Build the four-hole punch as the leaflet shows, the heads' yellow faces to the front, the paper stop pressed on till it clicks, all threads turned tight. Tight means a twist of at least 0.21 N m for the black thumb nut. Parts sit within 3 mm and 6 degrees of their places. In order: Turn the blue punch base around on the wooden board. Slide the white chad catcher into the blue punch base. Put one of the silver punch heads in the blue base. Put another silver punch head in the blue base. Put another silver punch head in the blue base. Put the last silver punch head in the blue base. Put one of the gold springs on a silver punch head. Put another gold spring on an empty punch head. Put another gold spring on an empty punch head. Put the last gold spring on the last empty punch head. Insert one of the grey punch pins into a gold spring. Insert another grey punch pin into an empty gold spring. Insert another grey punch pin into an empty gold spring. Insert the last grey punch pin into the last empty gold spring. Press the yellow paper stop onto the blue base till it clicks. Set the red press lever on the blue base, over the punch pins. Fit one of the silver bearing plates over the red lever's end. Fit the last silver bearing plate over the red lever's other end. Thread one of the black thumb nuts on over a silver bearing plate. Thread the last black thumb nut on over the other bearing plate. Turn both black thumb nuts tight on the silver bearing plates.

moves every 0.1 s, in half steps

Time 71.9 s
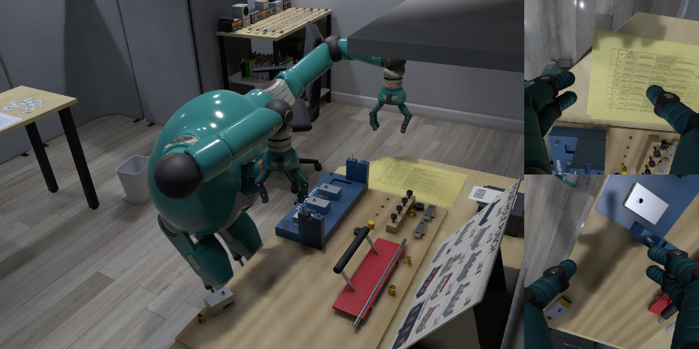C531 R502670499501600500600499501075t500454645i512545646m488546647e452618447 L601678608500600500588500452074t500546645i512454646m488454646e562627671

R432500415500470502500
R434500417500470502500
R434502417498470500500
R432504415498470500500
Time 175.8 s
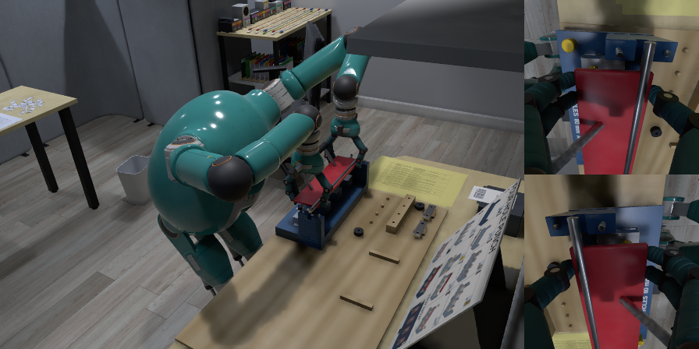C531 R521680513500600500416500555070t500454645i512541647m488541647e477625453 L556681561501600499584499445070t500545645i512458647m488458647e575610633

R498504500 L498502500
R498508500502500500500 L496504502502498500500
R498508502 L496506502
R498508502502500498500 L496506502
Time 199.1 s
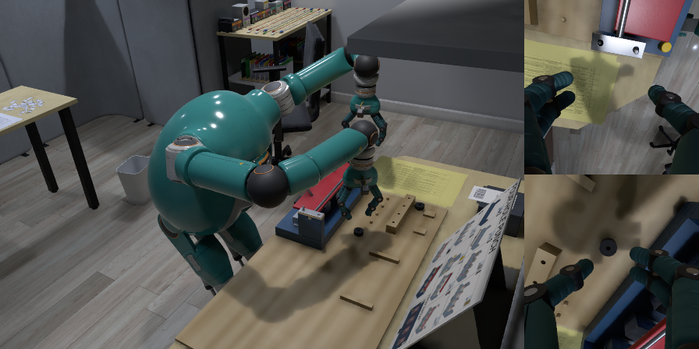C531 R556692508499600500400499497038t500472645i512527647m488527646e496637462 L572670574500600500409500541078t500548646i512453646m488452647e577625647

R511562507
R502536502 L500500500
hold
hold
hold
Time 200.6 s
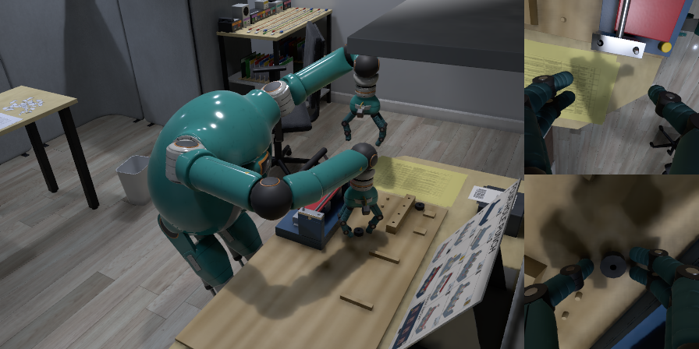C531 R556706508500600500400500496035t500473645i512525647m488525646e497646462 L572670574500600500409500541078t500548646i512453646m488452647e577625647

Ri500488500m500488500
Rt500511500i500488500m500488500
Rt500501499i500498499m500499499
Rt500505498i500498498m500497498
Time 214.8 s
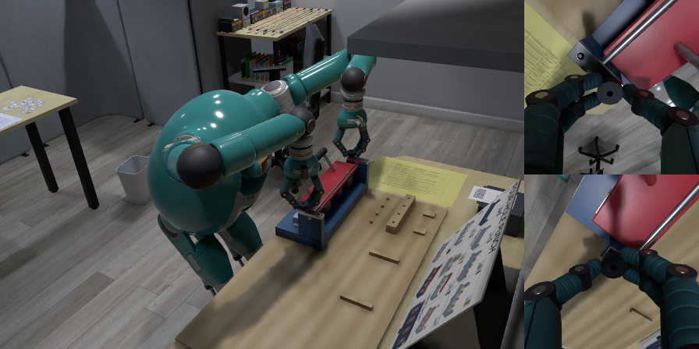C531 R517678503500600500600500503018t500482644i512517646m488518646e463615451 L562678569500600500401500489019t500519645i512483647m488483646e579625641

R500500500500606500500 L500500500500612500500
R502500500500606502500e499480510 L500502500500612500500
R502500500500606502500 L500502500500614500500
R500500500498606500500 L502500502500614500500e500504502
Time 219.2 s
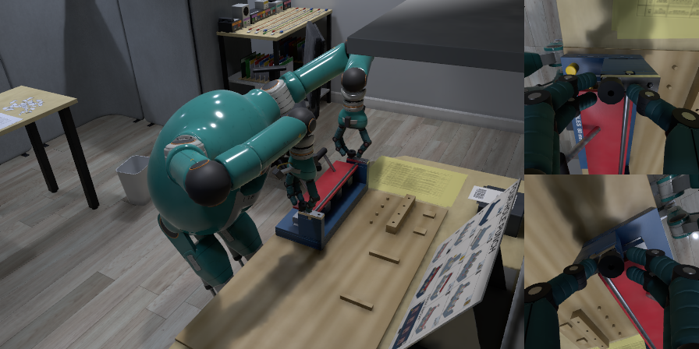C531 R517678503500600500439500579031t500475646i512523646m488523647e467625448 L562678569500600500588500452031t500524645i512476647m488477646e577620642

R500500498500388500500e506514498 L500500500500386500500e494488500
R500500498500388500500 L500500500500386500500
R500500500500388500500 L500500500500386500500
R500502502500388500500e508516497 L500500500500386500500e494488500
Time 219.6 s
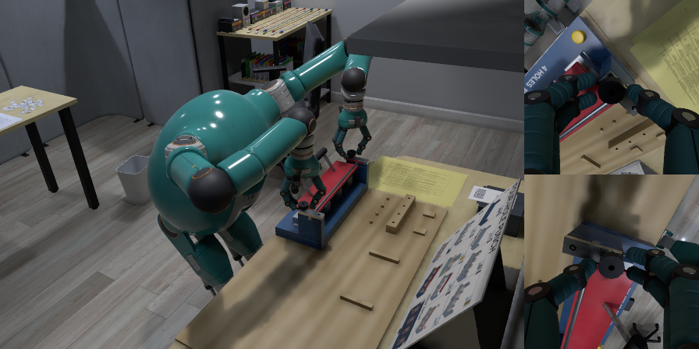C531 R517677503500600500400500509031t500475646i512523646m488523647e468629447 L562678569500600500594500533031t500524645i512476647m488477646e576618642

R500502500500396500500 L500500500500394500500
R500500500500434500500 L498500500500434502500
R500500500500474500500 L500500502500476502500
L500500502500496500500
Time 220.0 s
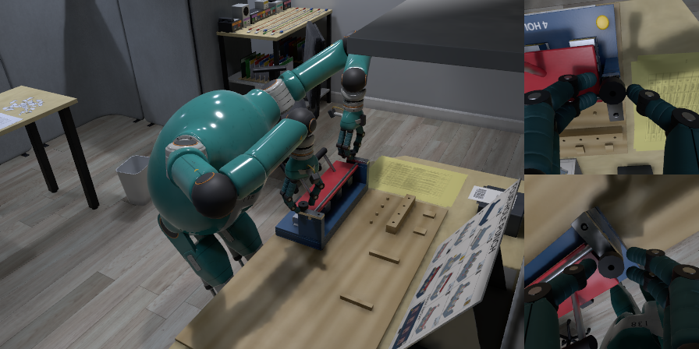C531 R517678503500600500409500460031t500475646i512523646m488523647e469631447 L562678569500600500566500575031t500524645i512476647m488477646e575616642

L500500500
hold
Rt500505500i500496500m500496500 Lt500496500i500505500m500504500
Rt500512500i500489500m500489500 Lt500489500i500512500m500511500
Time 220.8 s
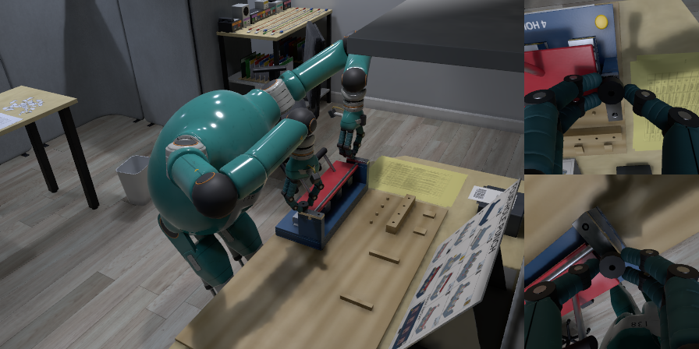C531 R517678503500600500408500460019t500481645i512517646m488517646e469631447 L562678569500600500566500575020t500520645i512482646m488483646e575616642

R498500500500508500500t500510496i500494498m500493498 L498500500500508500500t500491497i500507498m500505498
R498498498500546500500m500494498 L498498500500546500500m500504499
R498498498500586500500e492482503 L498498498500588500500
R498498500500608500500t500510497 L500498498500610500500e504506498
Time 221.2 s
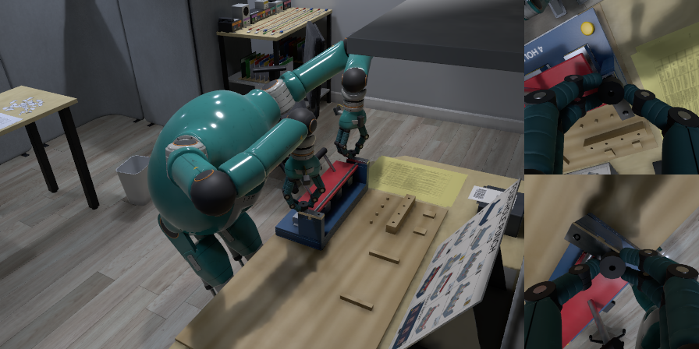C531 R517678503500600500400500501018t500481645i512516646m488516646e468629447 L562678569500600500592500540019t500519645i512483646m488484645e576617642

R498498500500614500500 L500498500500614500500
R498498500500614500500 L498498500500612500500m500504499
R498498500500614500500e494480504 L498500500500614500500e502506500
R498498500500612500500 L498498500500614500500
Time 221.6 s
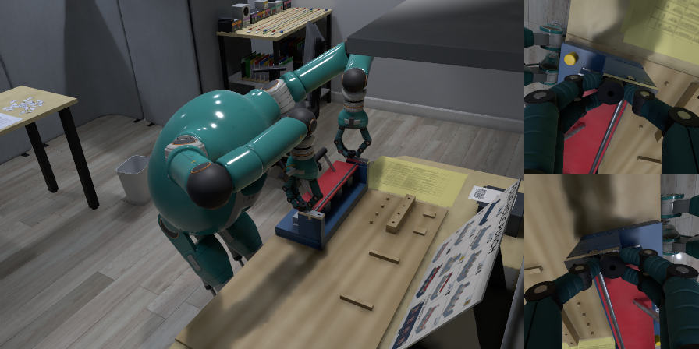C531 R517678503500600500433500574018t500481645i512516646m488517646e467625448 L562678569499600500591501459019t500519645i512482646m488484645e577619642

R498498500500612500500 L500498500500614500500
R498498500500612500500e492480505 L500500500498614500500
R500498500500612500500 L500498500498614498500
R500498502500612500500 L500498500500614498500e502502500
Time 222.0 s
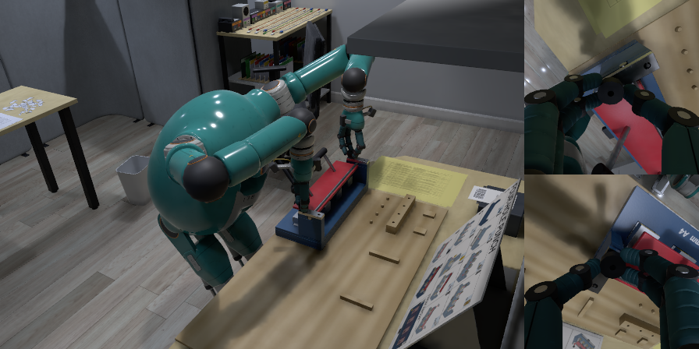C531 R517678503500600500510500600018t500482645i512517646m488517646e465622449 L562678569500600500530500405019t500519645i512482646m488484646e578621642

R500498502500612500500 L500500500500614500500
R500498502500612500500e494480506 L500498500500614500500
R500498502500612500500 L502498500500614500500
R500498500500612500500 L502498500500614500500
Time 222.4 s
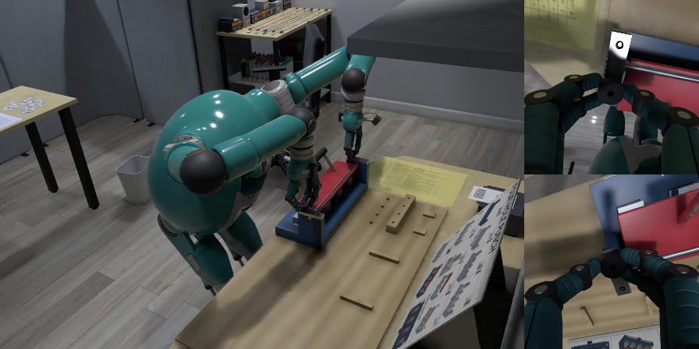C531 R517678503500600500580500561018t500482645i512517646m488517646e464618450 L562678569500600500449500414019t500519645i512483646m488484646e578623641

R502498500500612500500e495480508 L502498500500614500500e504508502
R502498500498612500500 L502498500498612500500m500505498
R502498500498612500500 L502498500498614500500
R502498500500612500500e492482507 L502498500500614500500e502506500
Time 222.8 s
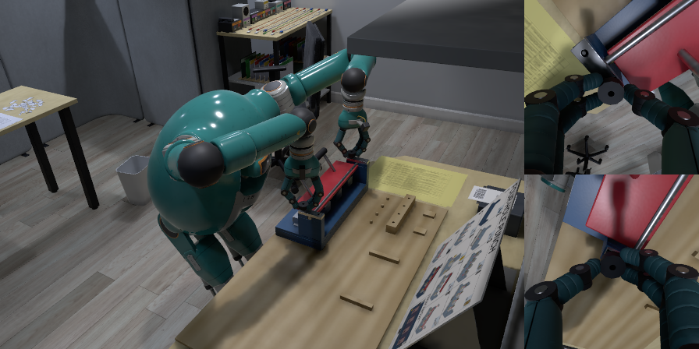C531 R517678503499600500599501483018t500482645i512517646m488517646e464615451 L562678569499600500402500479019t500519645i512483646m488484645e579625641

R502498498500612498500 L502498498500614500500
R502498498498612498500 L502498498500614500500
R502498498500612500500e495478508 L502498498500614500500e502510498
R502498498500614500500 L502498498500614500500
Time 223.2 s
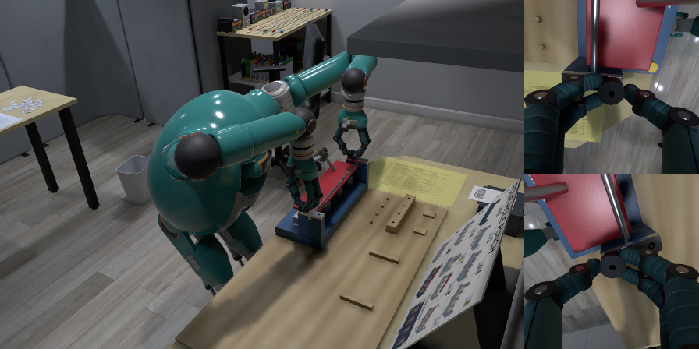C531 R517678503500600501554501416018t500481645i512517646m488517646e462611453 L562678569500600500419499559019t500520645i512483646m488485645e580627641

R500498498500614500500 L502498498498614500500
R500498498498612500500e495480510 L502498498498614500500e502508500
R500498498498604500500 L500498498500606498500
R500498498500566500500 L500498498500568498500
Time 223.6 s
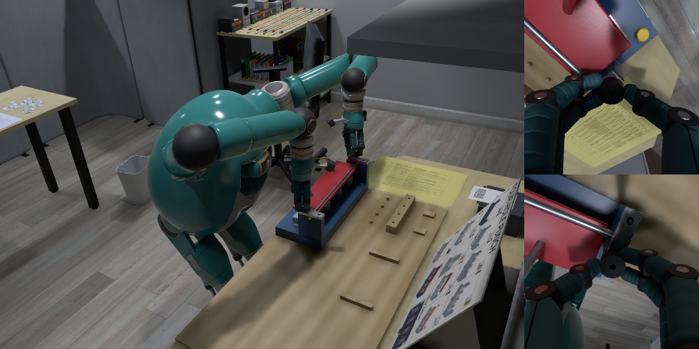C531 R517678503500600500481500402018t500481645i512517646m488517646e462607455 L562679569500600500484500599018t500520645i512483646m488485645e581629641

R500498496500524500500
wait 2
R500500500500500500500
L500498498500500500500t500491497i500505499
hold
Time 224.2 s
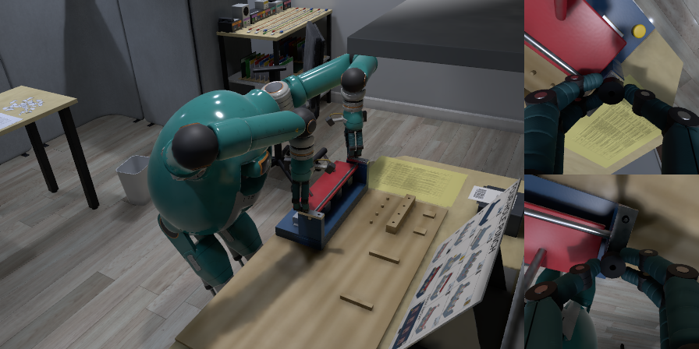C531 R517678503500600501476500403018t500482645i512516646m488517646e461607455 L562679569500600500489500599018t500520645i512483646m488485645e581630640

hold
Rt500508497i500496499m500496499 Lt500492498i500504499
R500498498t500503499i500498500m500498500 Lt500497499i500502499m500502499
R498496496t500499500i500501500m500501500 Lt500501500i500499500m500499500
Rt500498500i500502500m500502500 Lt500502500i500498500m500498500
R500498498t500498500i500503500m500503500 L500498498t500503500i500497500m500496500
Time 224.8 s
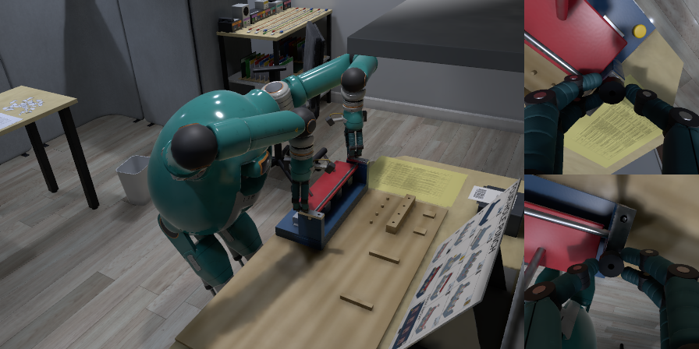C531 R517678503500600500476500403022t500478646i512518646m488518646e461607455 L562678569500600500489500599022t500522646i512482646m488484645e581630640

Rt500497500i500505500m500505500 Lt500503500i500496500m500496500
Rt500498499i500503500
Rt500498499m500502500
Ri500501500m500501500 Li500498500m500497501
Rt500499500i500502500m500501500 Li500498500m500497501
Rm500502500 Lm500497501
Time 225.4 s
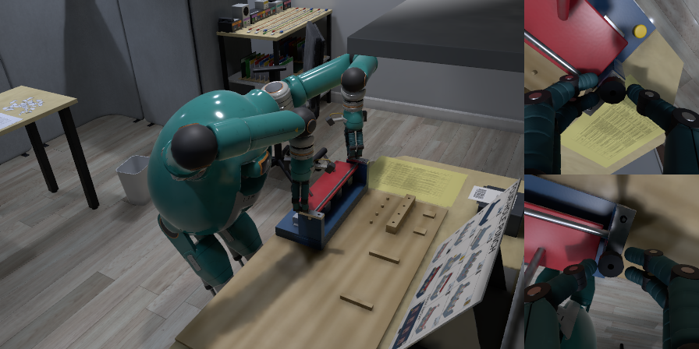C531 R517678503500600500476500403029t500476645i512522646m488522646e461607455 L562678568500600500488500599030t500525646i512477646m488478646e581630640

hold
R500502500500496500500 L500502500500498500500
R500502500500462500500 L500502500500462500500
R500502500500420500500 L500502500500418500500m500499500
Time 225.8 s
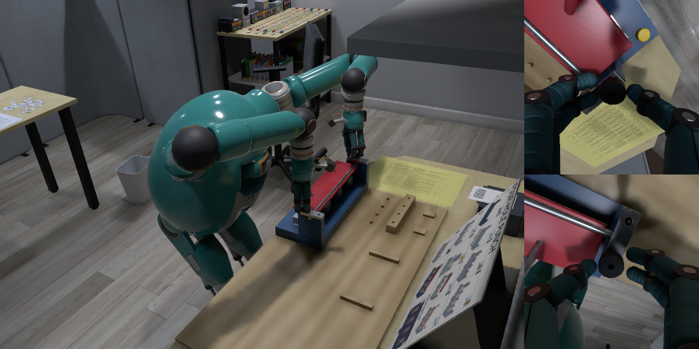C531 R517678503500600500495500400031t500475645i512523646m488523646e461607455 L562678568500600500470500595031t500525646i512477646m488477646e581630640

R500500500500396500500e503516492 L500500500500394500500
R500500500500390500500 L500500500500388500500e494484504
R500500500500388500500 L500498500500386500500
R498500500500388500500 L500498500500386500500
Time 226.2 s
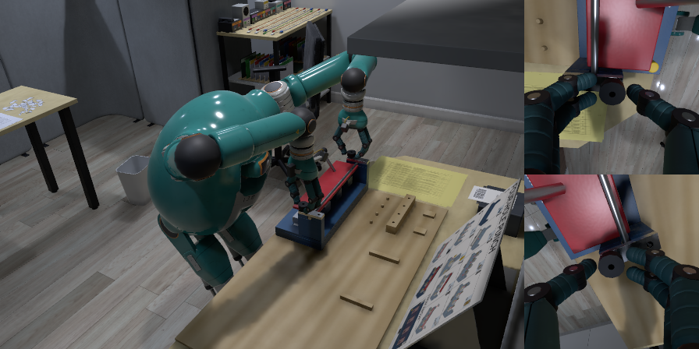C531 R517678503500600500569500428031t500475645i512523646m488523646e462611453 L562678568500600500410500543031t500525646i512477646m488476646e580627640

R500500500500388500500e503516492 L500500500500386500500
R500500500500388500500 L500500500498386500500
R500500500500388502500 L500500502498386500500e494490506
R500500500500388502500 L500500500500386500500
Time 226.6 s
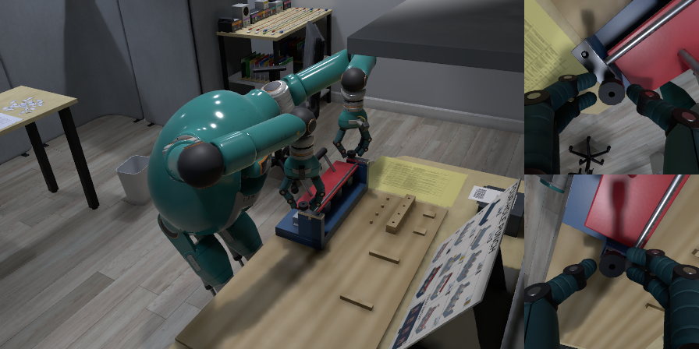C531 R517678503500600500600500502031t500475645i512523646m488523646e464615451 L562678569500600500408500461031t500525646i512477646m488476646e579626641

R500500500502388500500e504514494 L500500500500388500500e494488500
R500502500502388500500 L500500500500386500500
R500500500500390500500 L500500500500386500500
R500500500500388500500e506514496 L500500500500386502500e494488500
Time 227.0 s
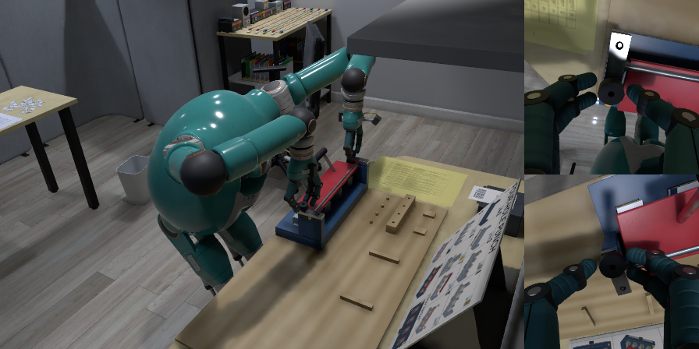C531 R517678503500600500567500574031t500475645i512523646m488523646e465619450 L562678569500600500467500406031t500525646i512477646m488476646e579624641

R500500500500388500500 L500500500500388500500
R500500500500388500500 L500500500500388500500
R500500500500388500500e506516496 L500500500500386500500
R500500500500388500500 L500500500500386500500
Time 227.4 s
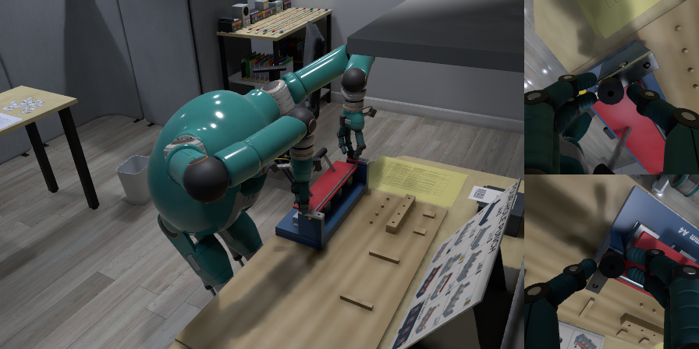C531 R517678503500600500490500600031t500475645i512523646m488523646e466622449 L562678569500600500548500412031t500525646i512477646m488476646e578622642

R500500500500390500500 L500500500500386500500e494486500
R500500500500388500500 L500500500500386500500
R500500500500388500500e506514498 L500500500500386500500
R500500500500388500500 L500502500500386500500
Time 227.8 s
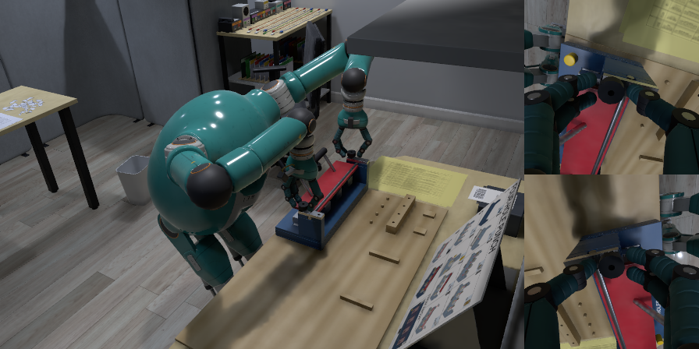C531 R517678503500600500421500561031t500475645i512523646m488523646e467626448 L562679568500600500597500477031t500525646i512477646m488476646e577619642

R500500500500388500500 L500500500500386500500
R500500500500388500500e506516498 L500500500500386500500e494488500
R500500500500388502500 L500500500500388500500
R500500500500390502500 L500498500500390500500
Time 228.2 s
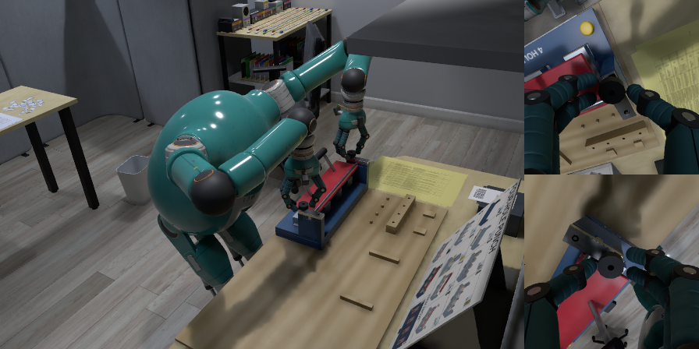C531 R517678503500600500401500483031t500475645i512523646m488523646e468630447 L562678569500600500583500556031t500525646i512477646m488476646e576617642

R500500500502426500500 L500500500500424502500
R500500500500470500500 L500500500500468502500
R500500500500494500500 L500500500500494500500
hold
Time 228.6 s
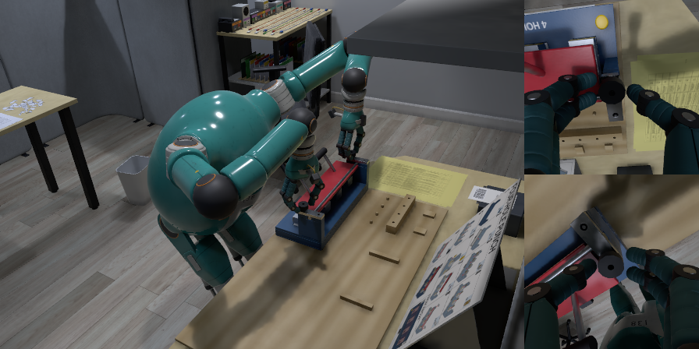C531 R517678503499600500408500460031t500475645i512523646m488523646e469632447 L562678569500600500567500574031t500525646i512477646m488476646e576617642

hold
Rt500502500i500498500m500499500 L500500500500500500500t500497500i500502500m500502500
Rt500511500i500490500m500490500 Lt500489500i500511500m500511500
Rt500511500i500489500m500489500 Lt500497500i500502500m500502500
Rt500501500i500501500m500501500 Lt500494498i500504499m500504499
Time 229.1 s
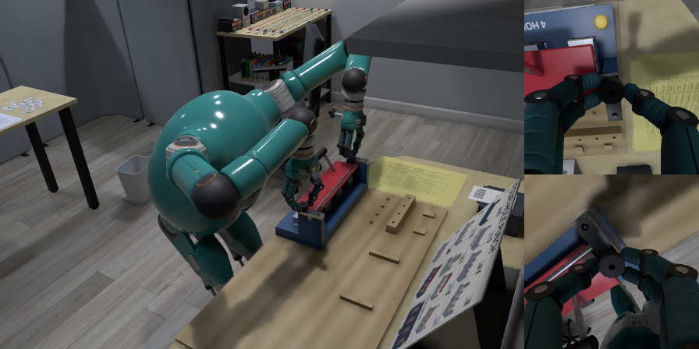C531 R517678503500600500408500461020t500480647i512517647m488517647e469632447 L562678569500600500567500575022t500520646i512481647m488482647e576617642

Rt500502498i500502499m500503499 Lt500492496i500504498m500504498
Rt500506496i500498498m500500498 Li500506498
R498502500500502500500t500508496i500496498m500496498e496492500 L498500498500504500500t500491497i500507498m500506498
R498500500500536500500m500496499e494484502 L498498498500538500500
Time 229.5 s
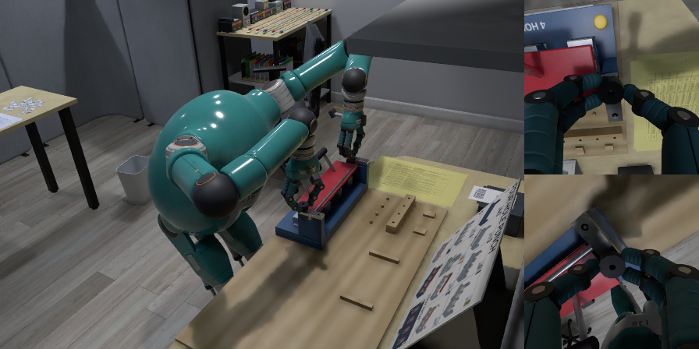C531 R517678503500600500407500464020t500481645i512518645m488518645e469631447 L562679569500600500570500572019t500519645i512482646m488484645e576617642

R498498498498580500500t500509497i500495498m500496499 L498498498500582500500t500491497m500504499
R498500498498606500500i500495499 L498498498500606500500e502504500
R498498498500614500500m500497500 L498498500500614500500
R498498498500614500500e490480503 L498498500500614500500
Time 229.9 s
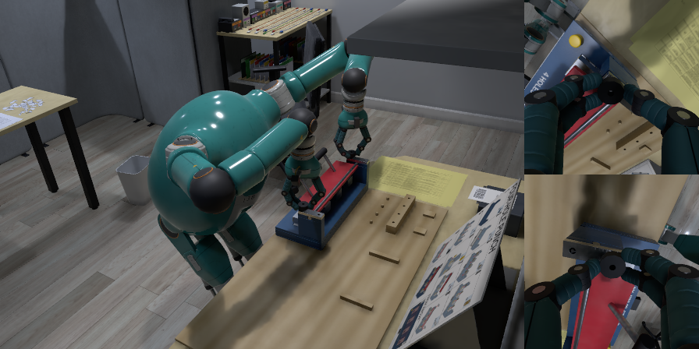C531 R517678503500600501407499538019t500481645i512518646m488517645e468628447 L562679569500600500600500504018t500519645i512483646m488484645e576618642

R498498500500614500500 L498498500500614500500
R498500500498612500500 L498498500500614500500e504506500
R498500500498610500500 L498498500500614500500t500492498i500505499m500503499
R498498500500612500500 L500498500500616500500t500491497m500504499
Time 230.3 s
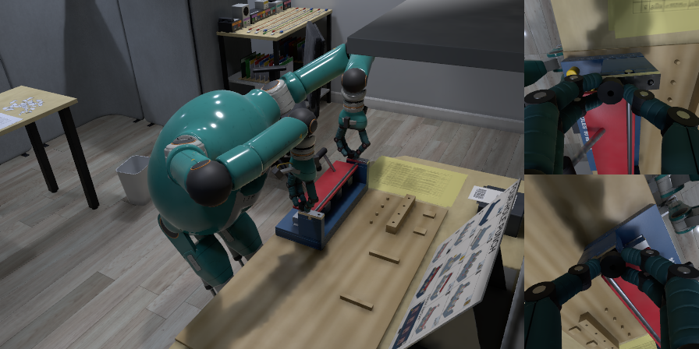C531 R517678503499600500465500594019t500481645i512518646m488517645e467624448 L562679568500600500569500428018t500519645i512482646m488484646e577620642

R498498500500614498500i500494499m500496499e490480505 L500498500500614500500t500494498i500504499m500502499e504508502
R498498502498612500500 L500498500498614500500
R498498502500612500500 L500500502498614500500t500495498
R500500502500612500500e494482506 L500500502500614500500e504508500
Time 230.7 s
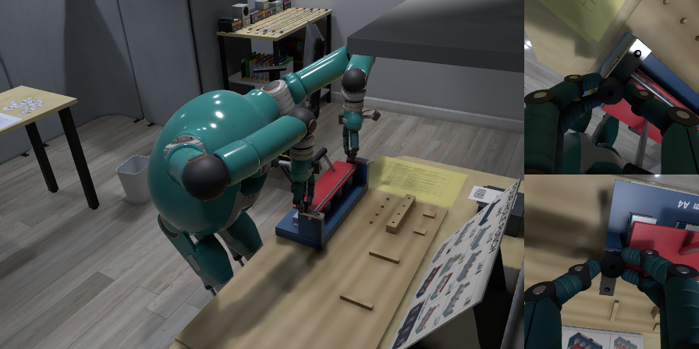C531 R517678503500600501545500589019t500481645i512518646m488517646e465621449 L562679568499600500493500400019t500519645i512482646m488484646e578623642

R500500500500612500500 L500498500500614498500
R500498500498612500500 L502498500500614500500
R500498500498612500500e494480506 L502498500500612500500t500494498e502506500
R502500500500612500500 L502498500500612500500t500493497m500504499
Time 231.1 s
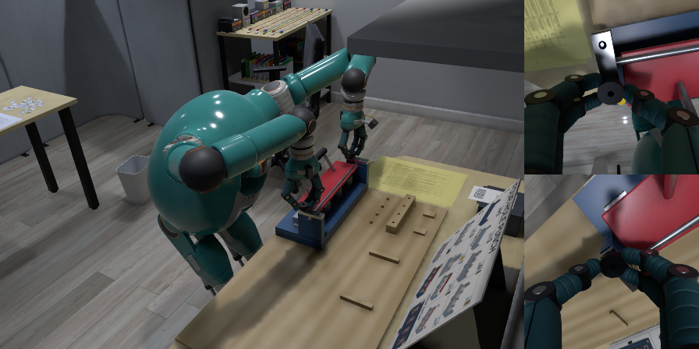C531 R517678503500600500596500527019t500481645i512518646m488517646e464617450 L562679569500600500421500438019t500519645i512483646m488484645e579624641

R502498500500612500500t500509497i500493497m500495498 L502498500500614500500t500491497i500505498
R502498500500612500500e495480508 L502498500500614500500m500505499e504508500
R502500500498612500500 L502498500498614500500t500490497i500506498
R500498500498612500500 L502498498498614500500
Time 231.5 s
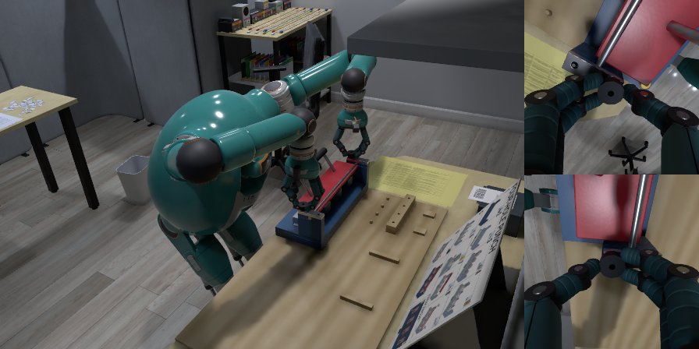C531 R517678503500600500586500448019t500481645i512517646m488516645e463613452 L562679569500600500401500517018t500519645i512483646m488484646e580626641

R500498498500612500500e493482509 L502498498500614500500e504508498
R500498498500612498500 L502498498500614500500
R500498498500612498500 L502498498500614500500
R500498498500612500500e495480510 L502498498500614500500e504508498
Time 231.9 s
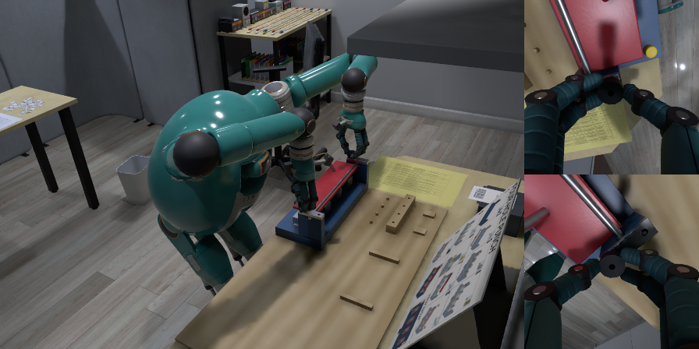C531 R517678503500600501520501402019t500481645i512517646m488516645e462610453 L562679569499600501447499585018t500519645i512483646m488484646e581629640

R500498498500610500500 L502498498498610500500
R500498498498574500500 L502498498498576500500
R500498498500532500500 L500498496500532498500
L500498496
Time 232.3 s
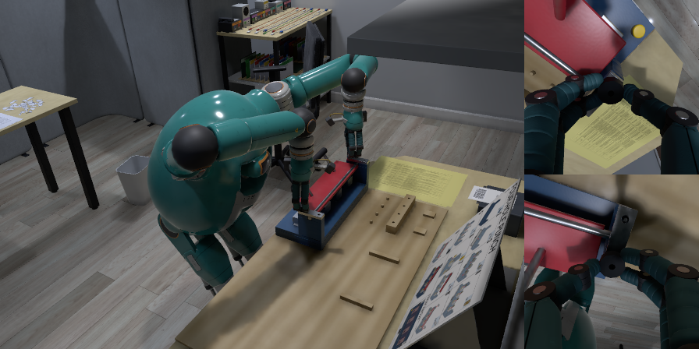C531 R517678503500600501476501403019t500481645i512517646m488516645e461607455 L562679569500600500489500599018t500519646i512484646m488484646e581630640

R500498498500500500500 L500498496500500500500
hold
Rt500508497i500495498m500497499 Lt500491497i500504499
Rt500504499i500498500m500499500 Lt500496499i500502500m500502500
Rt500499500i500501500m500501500 Lt500501500i500499500m500499500
Rt500498500i500502500m500502500 Lt500502500i500498500m500498500
Rt500497500i500503500m500503500 Lt500503500i500497500m500496500
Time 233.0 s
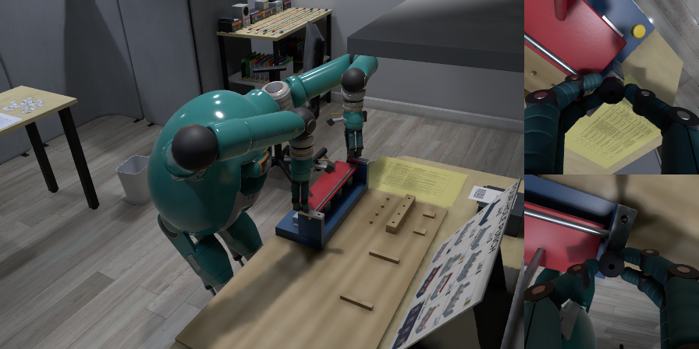C531 R517678503500600500476500403022t500478646i512518646m488517645e461607455 L562678569500600500489500599021t500521646i512483646m488484646e581630640

Ri500503500m500503500 Lt500503500i500495500m500495500
L500500500t500503499i500496500
hold
Rt500499500i500502500m500502500 Lm500498500
Rm500503501 Li500499500m500498500
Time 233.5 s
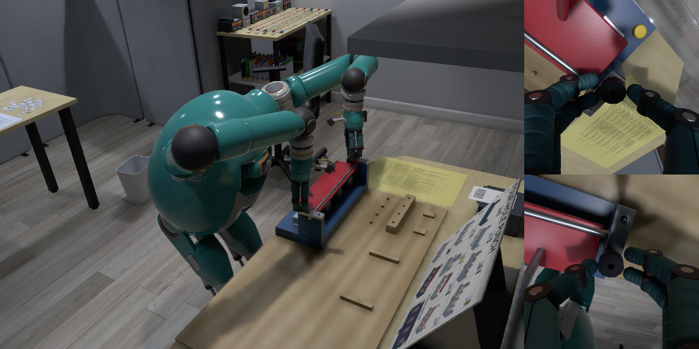C531 R517678503500600500476500403028t500476646i512522646m488521646e461607455 L562678568500600500489500599030t500525645i512478646m488478646e581630640

Ri500502500 Li500499500
Lt500499500i500499500
R500502500500496500500m500502501 L500502500500498500500
R500502500500462500500 L500502500500462500500i500499500
R500502500500420500500m500501500e504510496 L500502500500418500500e496488504
